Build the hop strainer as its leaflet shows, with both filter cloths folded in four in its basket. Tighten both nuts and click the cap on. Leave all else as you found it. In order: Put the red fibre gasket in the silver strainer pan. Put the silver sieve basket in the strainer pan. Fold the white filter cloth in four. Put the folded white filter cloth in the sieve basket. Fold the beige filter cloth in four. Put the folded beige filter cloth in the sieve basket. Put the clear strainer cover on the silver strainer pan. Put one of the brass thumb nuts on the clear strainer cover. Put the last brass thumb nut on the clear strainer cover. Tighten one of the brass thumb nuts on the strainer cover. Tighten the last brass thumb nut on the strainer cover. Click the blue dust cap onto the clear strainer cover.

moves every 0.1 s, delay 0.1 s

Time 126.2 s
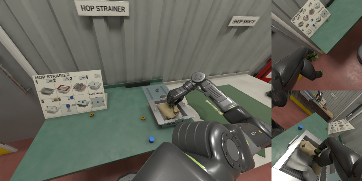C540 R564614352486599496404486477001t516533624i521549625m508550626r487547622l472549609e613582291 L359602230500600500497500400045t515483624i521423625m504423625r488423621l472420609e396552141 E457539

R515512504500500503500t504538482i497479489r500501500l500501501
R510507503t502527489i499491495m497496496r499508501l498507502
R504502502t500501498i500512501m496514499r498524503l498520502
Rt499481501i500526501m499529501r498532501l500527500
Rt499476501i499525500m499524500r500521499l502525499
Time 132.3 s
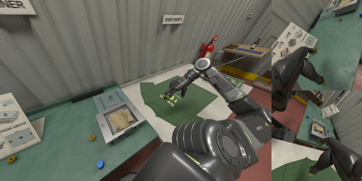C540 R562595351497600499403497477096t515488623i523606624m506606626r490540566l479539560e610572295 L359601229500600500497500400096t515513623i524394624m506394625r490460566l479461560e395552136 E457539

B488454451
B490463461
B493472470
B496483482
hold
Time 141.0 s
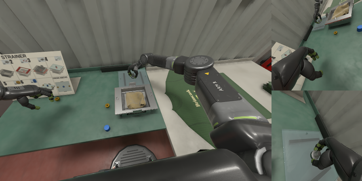C550 R496626396499600502419498559028t515524624i523568625m506568625r490540565l479539558e565556326 L384598312500600500441500419045t515483624i524423625m506423625r490460566l479461560e365548217 E491549

Rt504534487i498481495m500482493r500500497l501500498
Rr500500497l501501498
Ri497481494r500500497l501501498
Rt504535486i497482494r500500497l500500498
Rt503534487l500500498
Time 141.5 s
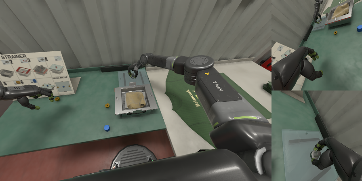C550 R496626396499600502419498559027t515525624i524567625m507567625r491540560l479540554e565556326 L384598312500600500441500419045t515483624i524423625m506423625r490460566l479461560e365548217 E491549

Rt503533487i497483494m499484493r500501497l500500498
hold
R501497499t503532488i497484495m499484494l500501499
R501493499r499501499
R501487499l500501499
R501480499t503531488r499501499l500501499
R501476499t503530489i498484495m499485494r500502499
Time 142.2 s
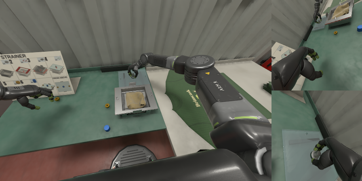C551 R497625396499600501419499559027t515525624i523567625m506567625r490541557l479541552e566556325 L384598312500600500441500419045t515483624i524423625m506423625r490460566l479461560e365548217 E491549

R501476499t503529490i498485495e502486500
R501483499t503528490m499486494e499489501
Rt503527491
Ri498486496
hold
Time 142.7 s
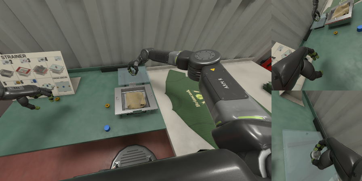C551 R497618396499600502419498559027t515525624i523567625m505567625r490543556l478542551e567551325 L384598312500600500441500419045t515483624i524423625m506423625r490460566l479461560e365548217 E491549

hold
hold
hold
R501496498
hold
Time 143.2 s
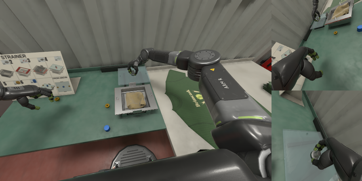C551 R497618396499600502419498559027t515525624i523567625m505567625r490543556l478542551e567551325 L384598312500600500441500419045t515483624i524423625m506423625r490460566l479461560e365548217 E491549

hold
R501496499
Rt501527491
hold
R501491498
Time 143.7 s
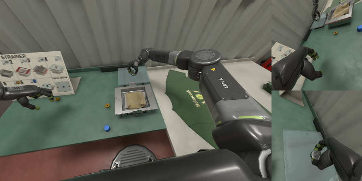C551 R496618396499600502419498559027t515525624i523567625m505567625r490543556l478542551e567550325 L384598312500600500441500419045t515483624i524423625m506423625r490460566l479461560e365548217 E491549

R501481497
R501469497
R501463496
R502461492
R502465485e512474496
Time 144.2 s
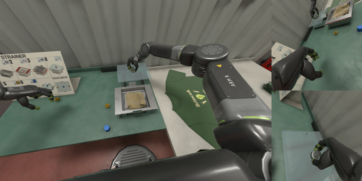C551 R496607395499600502419498559027t514525624i523567625m505567625r490543556l478542551e569545325 L384598312500600500441500419045t515483624i524423625m506423625r490460566l479461560e365548217 E491549

R503473475e518474493
R503483464e522474491
R504492455e524477490
R504496452500499501500e523478489
R504498453e518478489
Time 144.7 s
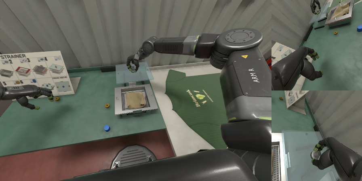C551 R497599380499600502419498559027t514525624i523567625m505567625r490543556l478542551e578533321 L384598312500600500441500419045t515483624i524423625m506423625r490460566l479461560e365548217 E491549

R503498453e514478489
R503497453e514479488
R504498453
R504497453e516495491
R504498453499499500500
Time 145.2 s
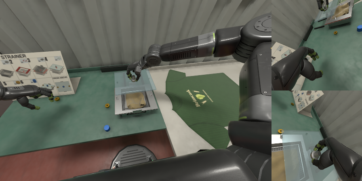C551 R499599357498600503419497558027t514525624i523567625m505567625r490543556l478542551e587523316 L384598312500600500441500419045t515483624i524423625m506423625r490460566l479461560e365548217 E491549

R504498454
R504498455
R503500462
R502504472
R501506485t503528490i498485495
